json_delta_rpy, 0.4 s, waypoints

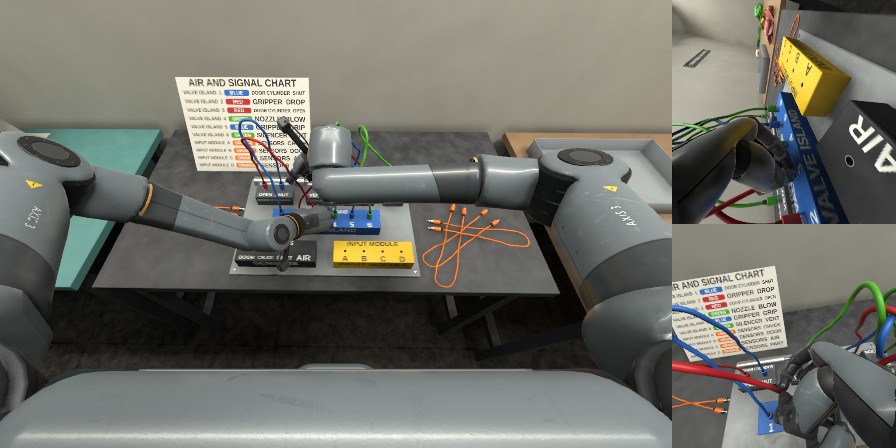R 573 107 223, -2 65 -76, 86 -37 -34, 0, tips 17 36 108, 24 52 110, 6 45 63, -14 43 56. L 548 52 76, 68 9 -73, -20 98 -6, 0, tips 17 -41 123, 24 -51 122, 6 -56 123, -16 -81 121. Base. Head 0 57. Camera 120 -2 714, 54 0 -84, 0 -100 0

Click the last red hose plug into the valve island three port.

{"right": {"position": {"x": 0.0, "y": 0.9, "z": 0.1}, "rotation": {"roll": -0.1, "pitch": 0.1, "yaw": 0.0}, "thumb": {"thumb_x": 1.3, "thumb_y": 6.7, "thumb_z": -3.7}, "index": {"index_x": -1.0, "index_y": -6.8, "index_z": -4.3}, "middle": {"middle_x": 0.0, "middle_y": 0.0, "middle_z": -0.1}, "ring": {"ring_x": 0.2, "ring_y": -0.5, "ring_z": 0.5}}, "left": {"position": {"x": 3.8, "y": 2.0, "z": 7.1}, "rotation": {"roll": -0.2, "pitch": -0.1, "yaw": 0.5}, "thumb": {"thumb_x": 2.1, "thumb_y": -15.6, "thumb_z": -6.3}, "index": {"index_x": -0.1, "index_y": 4.7, "index_z": -2.0}, "middle": {"middle_x": 0.0, "middle_y": 12.5, "middle_z": -6.7}, "ring": {"ring_x": -0.1, "ring_y": -0.2, "ring_z": 0.0}}, "base": {"forward": -0.1, "left": 0.0, "turn_left": 0.0}}
